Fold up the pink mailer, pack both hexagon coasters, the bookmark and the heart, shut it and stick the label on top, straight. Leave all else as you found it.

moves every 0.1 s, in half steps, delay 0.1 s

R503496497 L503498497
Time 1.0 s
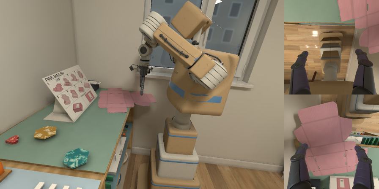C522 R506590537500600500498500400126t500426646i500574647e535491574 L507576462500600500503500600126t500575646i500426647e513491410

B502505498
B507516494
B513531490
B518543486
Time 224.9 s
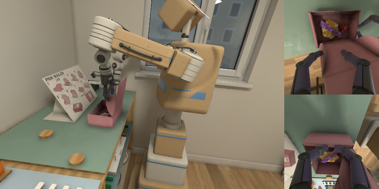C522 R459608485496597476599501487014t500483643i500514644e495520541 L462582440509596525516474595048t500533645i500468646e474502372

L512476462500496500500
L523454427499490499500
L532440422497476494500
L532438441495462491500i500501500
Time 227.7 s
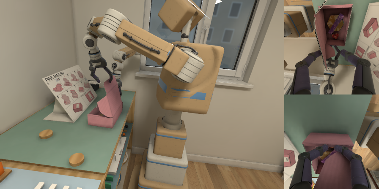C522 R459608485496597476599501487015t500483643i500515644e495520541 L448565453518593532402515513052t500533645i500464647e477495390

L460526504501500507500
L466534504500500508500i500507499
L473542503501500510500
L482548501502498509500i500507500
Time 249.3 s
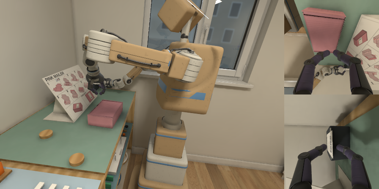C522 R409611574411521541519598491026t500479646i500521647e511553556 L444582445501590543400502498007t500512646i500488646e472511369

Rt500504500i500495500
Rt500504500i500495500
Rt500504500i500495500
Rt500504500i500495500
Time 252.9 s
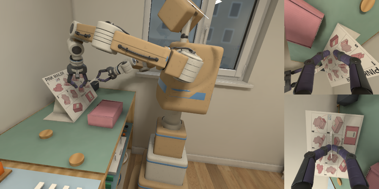C522 R427578503413546517547588503000t500493645i500504646e510559549 L418571440484593534409500458007t500512646i500488646e473504382

R517508388501486489500
R515510389501486489500
R514512390499486487500
R514514387501486486500
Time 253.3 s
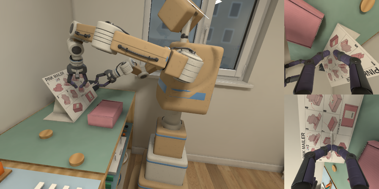C522 R430580483416553510554584508000t500493645i500504646e507566530 L418571440484593535409500458007t500512646i500488646e473504382

R514514390502488487500
R514516390502488487500
R511512414499490490500
R508504458
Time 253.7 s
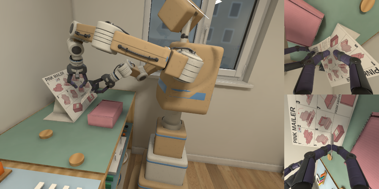C522 R433585457422562503562577515000t500493645i500504646e504564512 L418571439484593535409500458007t500512646i500488646e473504382

R505498490499496499500
hold
hold
hold
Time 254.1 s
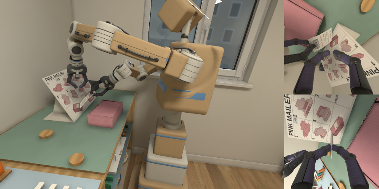C522 R434586451423564500563576516000t500493645i500504646e503563508 L418571439484593535409500458007t500512646i500488646e473504382

hold
R503498503 L507498502
R503498506
hold
hold
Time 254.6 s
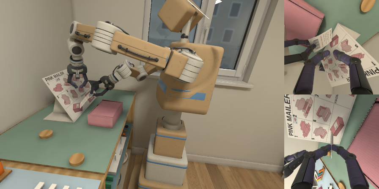C522 R434586452423564500563576516000t500493645i500504646e504563509 L418572440484593535409500458007t500512646i500488646e473504382

hold
B500501499
B497507491
B491518476
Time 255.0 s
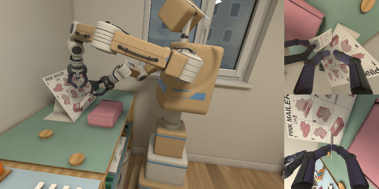C522 R434586452423564500563576516000t500493645i500504646e504563509 L418571440484593535409500458007t500512646i500488646e473504382

B486531460
L507496493500500500500 B482540447
B480545441
B480545441
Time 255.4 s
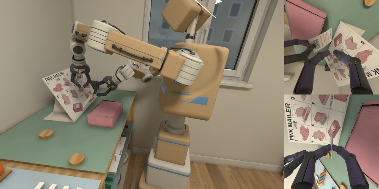C522 R438586453423564508564576510000t500493645i500504646e513563502 L422571442488593536405500468007t500512646i500488646e470504379

B482541447
B486532458
L503498503 B491519474
B495510487
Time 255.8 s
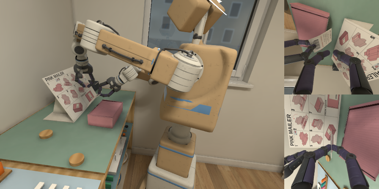C522 R445586453426564520565576500000t500493645i500504646e526563491 L427572445494593537401501483007t500512646i500488646e466504377

B492511484
B486521468
B480532451
R505494487 B476539441
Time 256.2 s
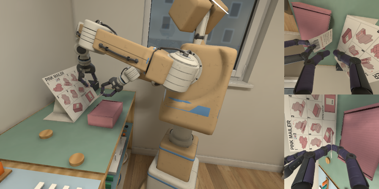C522 R449586455427564525565576495000t500493645i500504646e532563487 L431572449497593537400500490007t500512646i500488646e465504376

B474542437
B475540439
B478535446
B484525462
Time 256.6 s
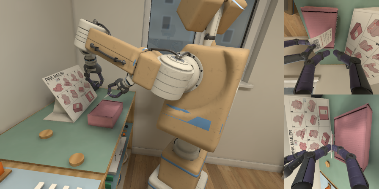C522 R459586454432564536563576485000t500493645i500504646e547563472 L440571450502593538400500505007t500512646i500488646e461504375

B492513481
hold
hold
hold
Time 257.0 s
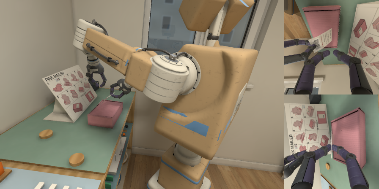C522 R463586454435564541562576480000t500493645i500504646e552563466 L443572452505593537401500512007t500512646i500488646e461504375

hold
hold
hold
hold
